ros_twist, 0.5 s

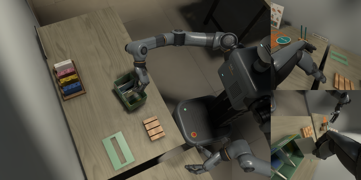R 656 -93 1012, 51 25 -82, -47 88 -2, 0, tips 16 41 123, 24 56 124, 6 55 125, -13 50 120. L 477 332 1040, 54 -51 -67, -62 -78 10, 96, tips 17 13 122, 29 -106 124, 6 -107 125, -18 -107 121. Base. Camera 847 392 2158, -15 -38 -91, -97 23 6

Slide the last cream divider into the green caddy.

right_twist: {linear: {x: 0.001, y: 0.000, z: -0.003}, angular: {x: 0.11, y: -0.01, z: 0.06}}
right_gripper: {position: 0.000}
right_thumb: {thumb_x: 0.000, thumb_y: 0.000, thumb_z: 0.000}
right_index: {index_x: 0.000, index_y: 0.000, index_z: 0.000}
right_middle: {middle_x: 0.000, middle_y: 0.000, middle_z: 0.000}
right_ring: {ring_x: 0.000, ring_y: 0.000, ring_z: 0.000}
left_twist: {linear: {x: 0.000, y: 0.000, z: 0.000}, angular: {x: 0.00, y: 0.00, z: 0.00}}
left_gripper: {position: 0.096}
left_thumb: {thumb_x: 0.000, thumb_y: 0.000, thumb_z: 0.000}
left_index: {index_x: 0.000, index_y: 0.000, index_z: 0.000}
left_middle: {middle_x: 0.000, middle_y: 0.000, middle_z: 0.000}
left_ring: {ring_x: 0.000, ring_y: 0.000, ring_z: 0.000}
cmd_vel: {linear: {x: 0.000, y: 0.000}, angular: {z: 0.000}}
